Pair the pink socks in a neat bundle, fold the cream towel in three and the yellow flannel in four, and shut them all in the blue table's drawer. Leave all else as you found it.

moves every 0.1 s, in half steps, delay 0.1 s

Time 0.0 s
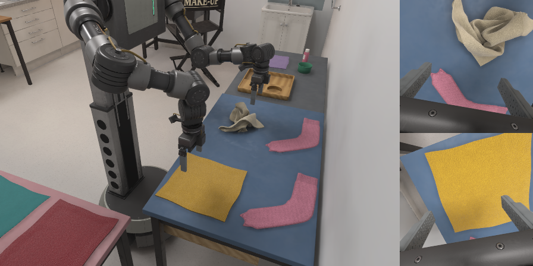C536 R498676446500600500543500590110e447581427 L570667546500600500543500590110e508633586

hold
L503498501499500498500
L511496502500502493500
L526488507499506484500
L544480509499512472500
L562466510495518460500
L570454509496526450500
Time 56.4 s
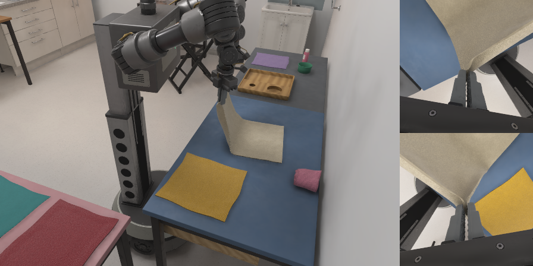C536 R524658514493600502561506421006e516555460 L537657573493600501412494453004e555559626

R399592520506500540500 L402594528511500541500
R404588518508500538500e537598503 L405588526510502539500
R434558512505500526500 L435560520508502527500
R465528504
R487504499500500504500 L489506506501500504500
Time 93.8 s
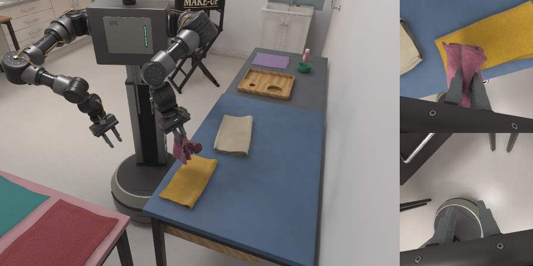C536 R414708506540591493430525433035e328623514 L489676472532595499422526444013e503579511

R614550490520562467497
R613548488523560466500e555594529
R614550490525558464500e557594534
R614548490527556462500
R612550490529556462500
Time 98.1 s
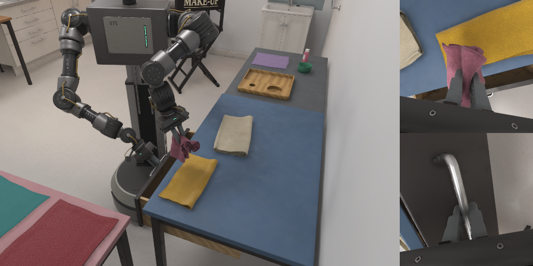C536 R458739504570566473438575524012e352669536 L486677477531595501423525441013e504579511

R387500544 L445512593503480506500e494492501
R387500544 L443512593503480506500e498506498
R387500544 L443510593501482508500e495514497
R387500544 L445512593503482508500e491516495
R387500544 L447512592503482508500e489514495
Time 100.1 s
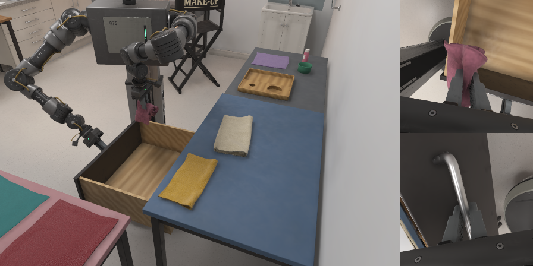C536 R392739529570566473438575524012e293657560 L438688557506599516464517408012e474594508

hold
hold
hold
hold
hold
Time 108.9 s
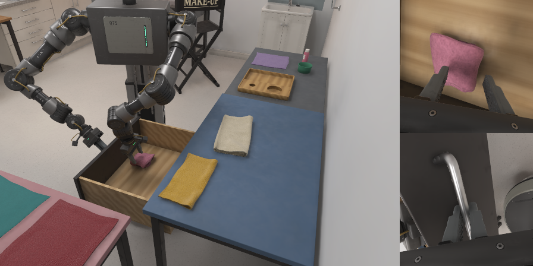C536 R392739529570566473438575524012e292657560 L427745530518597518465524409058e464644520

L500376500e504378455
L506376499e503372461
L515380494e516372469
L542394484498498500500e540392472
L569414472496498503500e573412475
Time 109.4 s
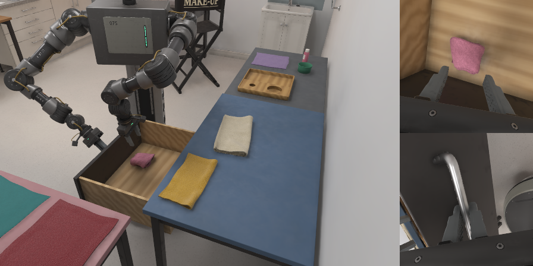C536 R392739529570566473438575524012e292657560 L428716530518597518465523409058e466617511

L592440465496496503500
L603454457495496505500
L607466456495496505500
L609466456492498503500
L609466456494498503500
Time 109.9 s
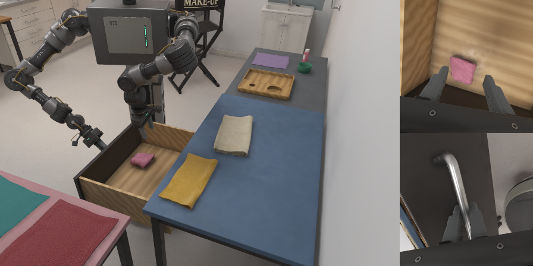C536 R392739529570566473438575524012e292657560 L448702522515598514466518408058e489602507

L607466456494498503500e612454518
L609466456492496503500
L609468460492496503500
L612476478493496505500
L615480498493498505500
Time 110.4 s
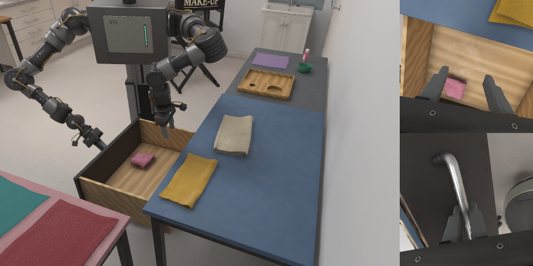C536 R392739530570566473438575524012e293656560 L474694512511599509468512406058e516592512

L613492526493496505500
L606498546492496503500e615496568
L602504560492496503500e610504577
L602504564492498503500e607506588
L602506566494498503500e611514601
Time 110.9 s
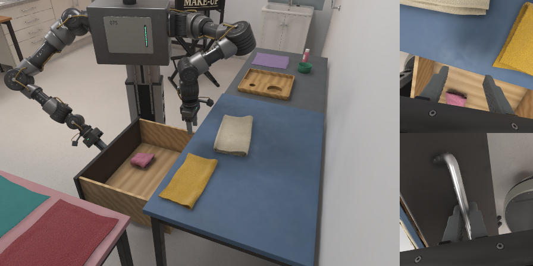C536 R392739530570566473438575524012e292657560 L499692518507600503470505405058e544591527

L600506566495496505500e612526619
L600508566495496505500e608534636
L600506564493496505500e598534652
L599506569492498503500
L593506572492498503500
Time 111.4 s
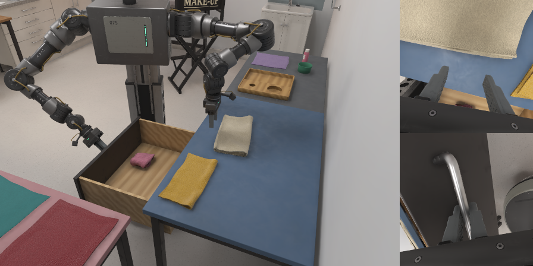C536 R392739530570566473438575524012e292657560 L523693533503600498473499404058e570596556

L588504580492496503500
L583506585493496505500
L577506590495496505500e519534691
L576506592495496505500e500518686
L576504594494496503500e484510682
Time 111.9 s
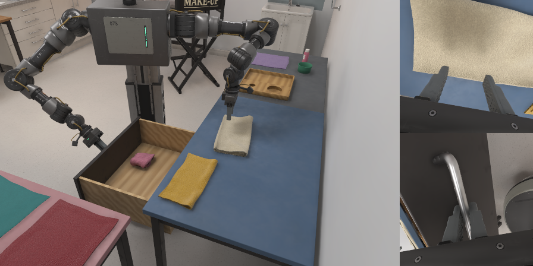C536 R392739530570566473438575524012e292657560 L544695552499600492475492403058e581605600

L572504591494498503500e469514664
L545502560e475510609
L520502527498500500500
hold
hold
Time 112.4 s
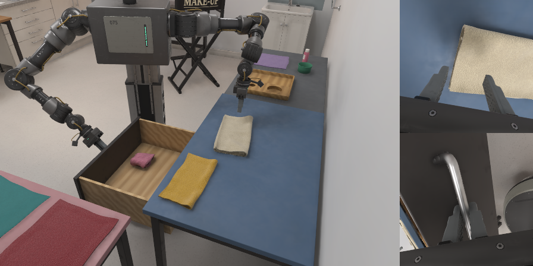C536 R392739530570566473438575524012e293657560 L557696569497599488477488403058e576607631

hold
hold
hold
L498498500
hold
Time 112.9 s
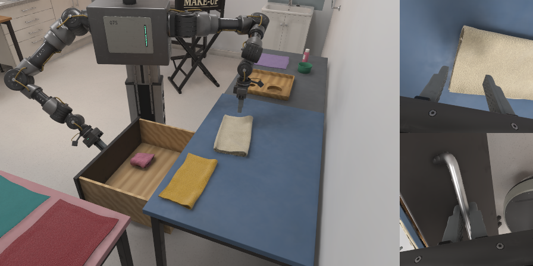C536 R392739530570566473438575524012e293657560 L557696569497599488477488403058e577607631

hold
L498498502
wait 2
L498532500
L498562498
L498578500
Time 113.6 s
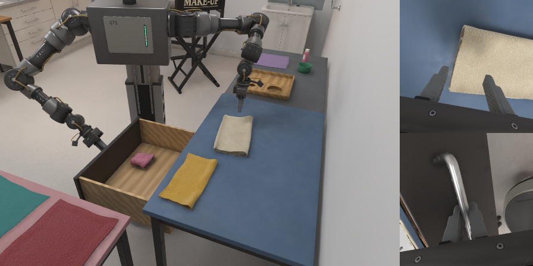C536 R392739530570566473438575524012e293657560 L557697569497599488477488403058e577607631

L498568500498498500500
L498556502e506498471
L498542500498500500460e507490467
L500524498498500500460e506486471
L499510496496500501460e503490490
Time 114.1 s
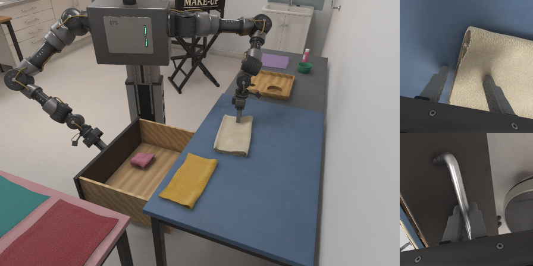C536 R392739530570566473438575524012e292657560 L557713569497599488478488403058e579608623

L497504492494500501460e501492496
L496504488490500501490e500492498
L496506484488500504490
L495508480488500504492
L495508480490500503490e501498490
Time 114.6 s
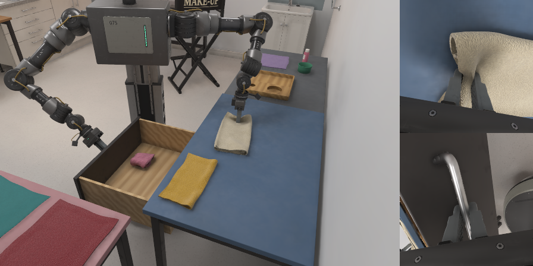C536 R392739530570566473438575524012e293657560 L556713566496598481478481404020e579605623

L495506482492500503490e502494488
L497506492498500500492e504492483
L499500494500500500491e506488485
L497474478500500500491e504486485
L494446460502500502493e504488487
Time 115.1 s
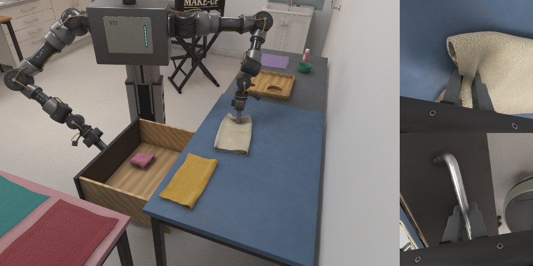C536 R392739530570566473438575524012e292657560 L555713563495597476478475406014e579604622

L492426445502500500494
L491420441504500499494
L489424437508500497494
L488430433512500496500
L488432427514500496500
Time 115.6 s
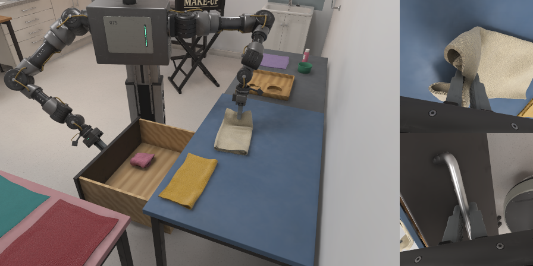C536 R392739530570566473438575524012e293657560 L554698552495597478478477405012e580601617

L490438431514500496500
L491458453
hold
L500496500502500500500
hold
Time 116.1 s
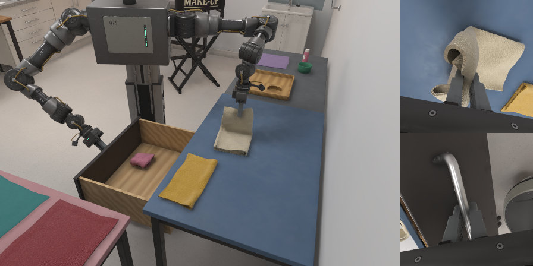C536 R392739530570566473438575524012e293657561 L552686539497599486478486404012e581602600

hold
L498500498
hold
L498500500
hold
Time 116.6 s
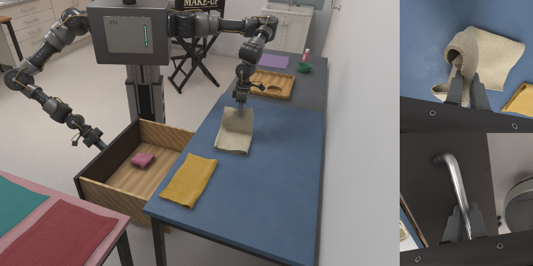C536 R392739530570566473438575524012e293657560 L552686539497599486478486404012e581602600

L495490493
L486464462504506499500
L477442437506510497500
L477442435506510497500
L480456448504508497500
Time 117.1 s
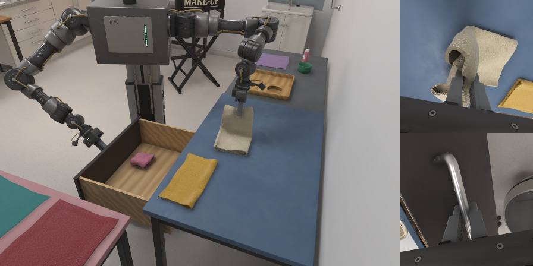C536 R392739530570566473438575524012e293657560 L550681534496599488475487404012e581601593

L484466462504506499500
Re498500500 L485468466504506499500e492476455
L482462460504506499500e487460449
L474442443504508497500e478436432
L464422430508510497500e465416412
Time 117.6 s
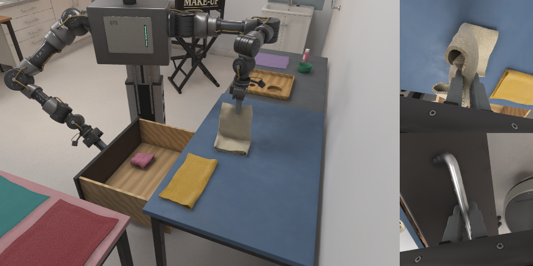C536 R392739530570566473438575524012e292657560 L547672523497600491469490405012e579597580

L451410428508508497500e452404406
L440410434510504497500e445394415
L430414445508502497500e432388423
L417422457507502495500e424384432
L402438476e425404442
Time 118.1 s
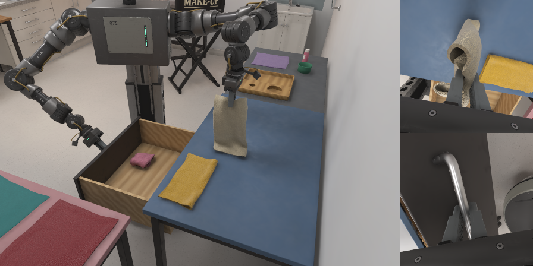C536 R392739530570566473438575524012e292657560 L535653508499600497464497407012e568575560

L388458494504500497500e432432447
L380480509e440458450
L375492518500500500500e438470446
L376500524e434476445
L374500524500500498500e427476442
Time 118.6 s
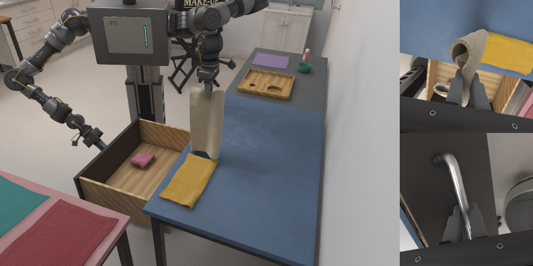C536 R392739530570566473438575524012e292657560 L510644506501600499464500407012e552559547

L374502522e417476441
L373506514e408480438
L376514497496500501500
L384526478494500501500
L396540454492500499500
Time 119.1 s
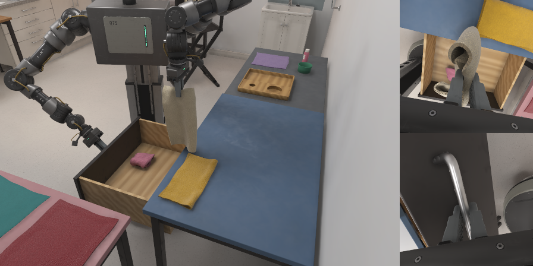C536 R392739530570567473438575524012e292657560 L481645509503600498464499407012e532554533

L408550432490500499500
L422556418486500500500
L433560411484500500500
L440564406484500500500
L442564405486500500500
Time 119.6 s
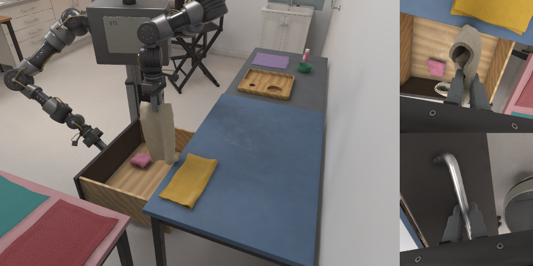C536 R392739530570567473438575524012e292657560 L460657494504599490465492407012e510562518

L444566407486500502500
L449570408486500502500
L457576411488500502500
L466580414490500501500
L473586421492500501500
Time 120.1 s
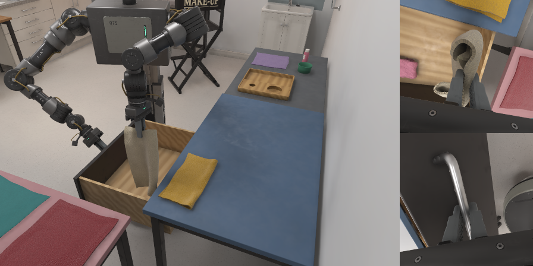C536 R392739530570567473438575524012e292657560 L447673473503598481465483408012e494577510

L483592440490500501500e462574487
L502592488486500504500e503562492
L521586535484500504500e538552495
L534578570485500506500e560544497
L535574578489500506500e559550500
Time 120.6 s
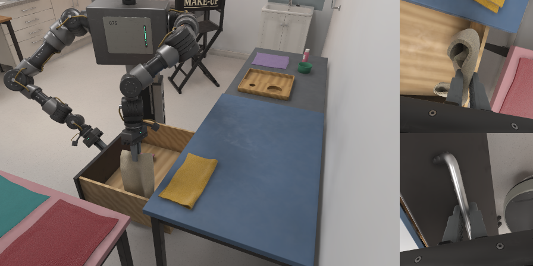C536 R392739530570566473438575524012e292657560 L444694465501596473465475410012e489593507

L534574580492500503500e561568503
L529576577494500503500e549576507
L529576575e538570509
L531578574e528566510
L529576573498500500500e537582517
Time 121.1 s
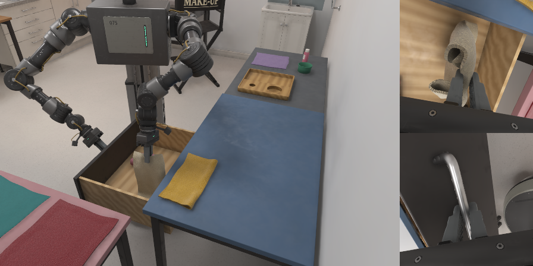C536 R392739530570566473438575524012e292657560 L452712483498594467466468411012e501607508

L529576573
L529576573498500500500
L529576573e539586531
L527578573498500500500
L528576571498500500500
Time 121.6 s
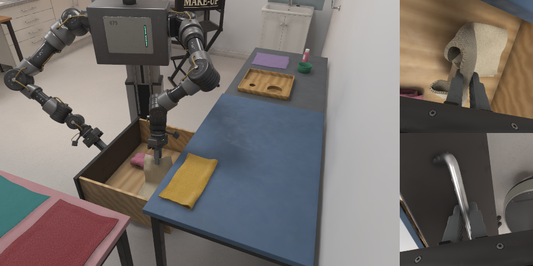C536 R392739530570566473438575524012e292657560 L458730500498594466466467412012e509625513

L528572569500500500500e534572540
L526566569502500500500e539574547
L526564567506500497500e535570548
L525558563510500497500
L525556561512500496500
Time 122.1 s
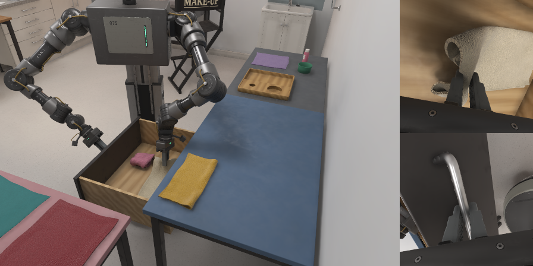C536 R392739530570566473438575524012e292657560 L464747516498594467466468411012e517644523

L521548560512500496540
L517532550508500497540
L513510536504500497540e515516518
L507500519502500500540e514508512
L503498508
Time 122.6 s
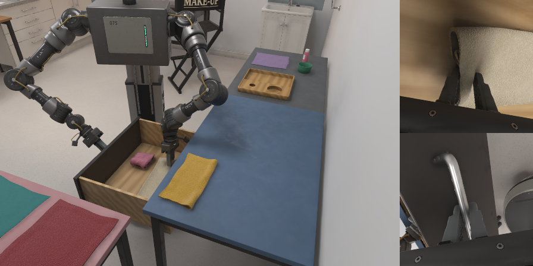C536 R392739530570566473438575524012e292657560 L469756529501596473465475410032e520651528

L500500500500500500500
hold
hold
hold
L498454500
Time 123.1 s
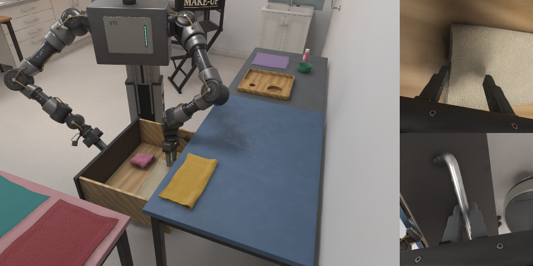C536 R392739530570566473438575524012e292657560 L470756529501596474465476409058e521651529

L498410500
L498376498e503438463
L500376500e485430454
L500374498e470422448
L499376496e455402438
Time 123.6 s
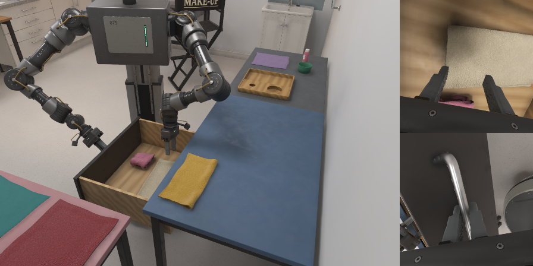C536 R392739530570566473438575524012e292657560 L469734530500596474465475410058e522642524

L503376490e442368432
L507380479502500498500e458352443
L516392455506500497500e508362475
L523408432510500499497e559386506
L530424413510502499500e584408520
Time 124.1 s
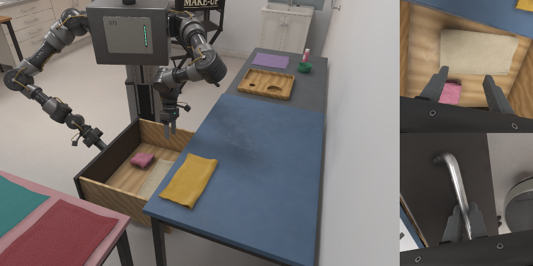C536 R392739530570566473438575524012e293657560 L471707524501597475465477409058e514614512

L533436402510502501500e579424527
L532444398512502500500
L533450394512502500500
L537462394512504500500
L541476391510502501497
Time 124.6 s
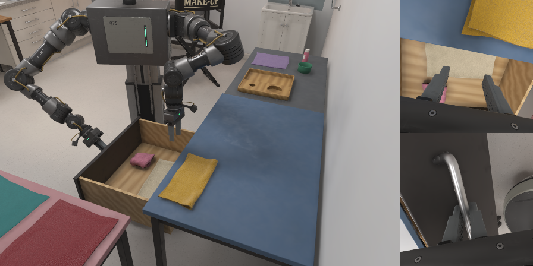C536 R392739530570566473438575524012e292657560 L479693501501599485463486408055e531597518

L545492389510502501500
L545502389510502501500e485496492
L547506388510504501500
L547506388510502499500
L547506390510502499500
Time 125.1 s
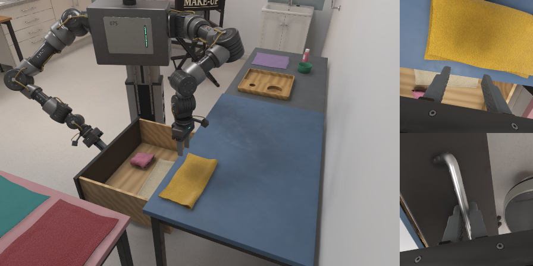C536 R392739530570566473438575524012e292657560 L490692475499600494461494408052e530595518

L546508396510502499500
L530504429
L513502466
hold
hold
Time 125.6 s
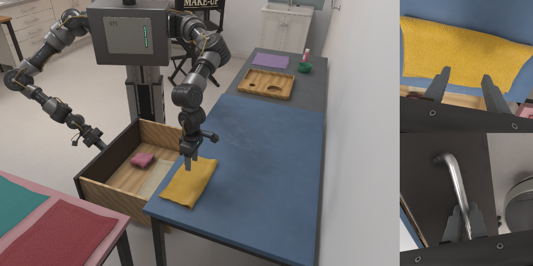C536 R392739530570566473438575524012e292657561 L497693459500600500460500408052e517598512

hold
L496538501
L494574499
L492598501502500500500
L493588497
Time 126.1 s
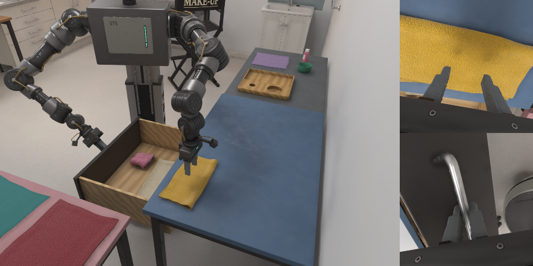C536 R392739530570566473438575524012e292657560 L497702459500600500460500408052e516603511

L496572501
L498554500
L500532500
L500516500500500500497
L500518502500500500490
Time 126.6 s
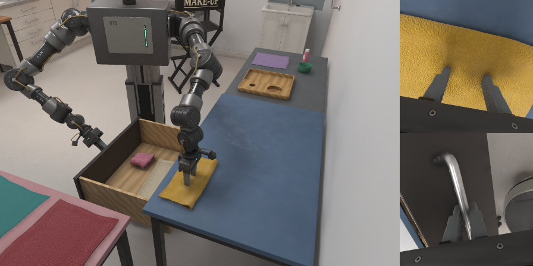C536 R392739530570566473438575524012e292657560 L496713458500600500461500408052e510614511

L500518502500500500490
L500518502500500500490
L500516502502500500490
L500518502502500500490
L500518502502500500490
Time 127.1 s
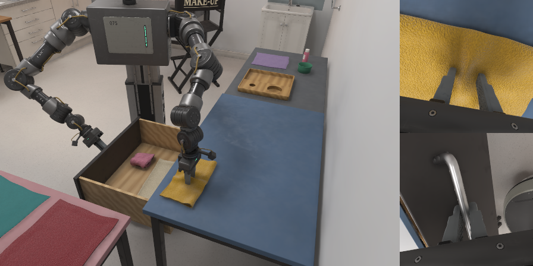C536 R392739530570566473438575524012e292657560 L496713458500600500461500408031e510614511

L501516504502500500490
L501518504502500500490
L501518504502500500490
L500518502500500500491
L501518504500500500492
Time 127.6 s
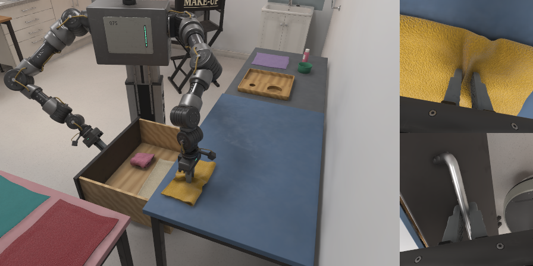C536 R392739530570566473438575524012e292657560 L496713458500600500461500408013e510614511

L503518504502500500494
L503518504502500500494
L501518504502500500495
hold
hold
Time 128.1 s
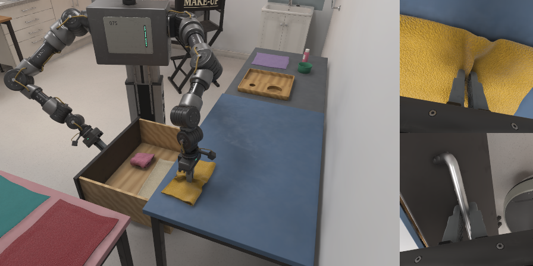C536 R392739530570566473438575524012e292657560 L496713458500600499461499408007e510614511

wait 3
L501516504
hold
L501514504
L501496504
L501466504e512466498
L500454502
L500462500
L498484502
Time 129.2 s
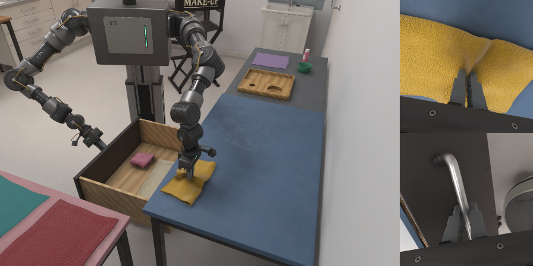C536 R391739530570566473438575524012e292657561 L496708458500600500461500408005e512609511

hold
hold
hold
hold
L496480503
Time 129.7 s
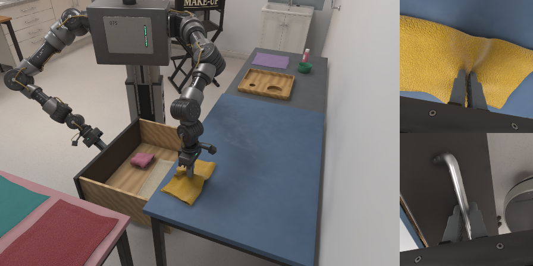C536 R391739530570566473438575524012e292657561 L496706458500600500461500408005e512607511

L494462503
L494446503498500500500
L494446503
L494446503
L492450501498500502500
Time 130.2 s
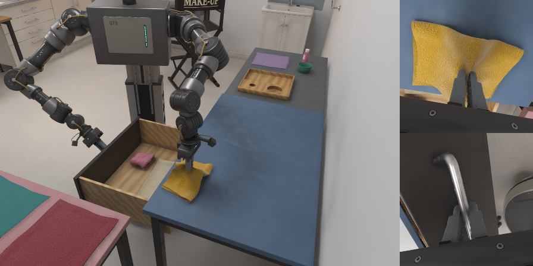C536 R391739530570566473438575524012e292657560 L495697459500600499461499408005e515602511

L494466503
hold
hold
hold
hold
hold
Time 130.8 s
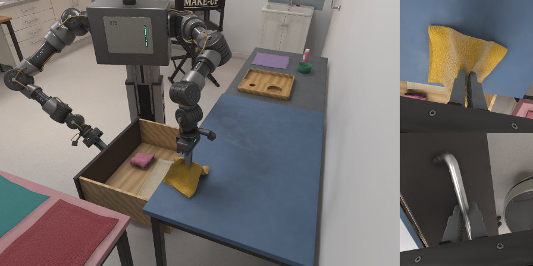C536 R391739530570566473438575524012e292657561 L494692459499600498461498408005e517597512

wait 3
L477460505498500500500
L451426513494500501500
L420416520492500503500e494442503
L401446528494500503500
L385474527496498503500
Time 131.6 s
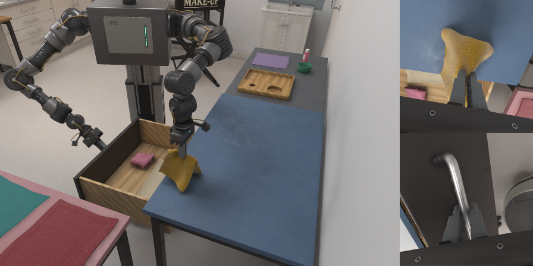C536 R391739530570566473438575524012e292657560 L487682461499600495461495408005e518591513

L378494525496498503500
L378506525
L379510527496500503500
L377510528496498503500
L378508525496498503500e415506488
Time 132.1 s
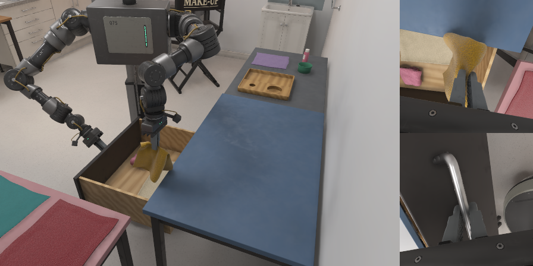C536 R391739530570566473438575524012e292657560 L459679467497600492462492408005e505590509

L378510525496498503500
L380512525
L382520525494498503500
L386532522
L394552521494498503500
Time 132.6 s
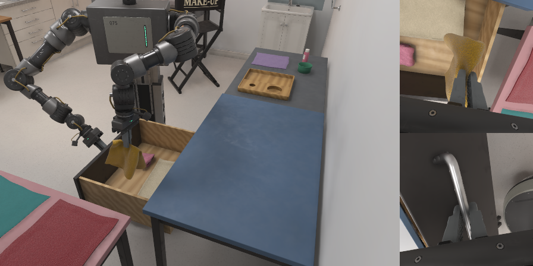C536 R391739530570567473438575524012e292657560 L431682473496599490464489408005e484593507

L406570520494500503500
L427588514492500503500
L449600509492500503500
L468610505e462576516
L480616503494500503500e466576517
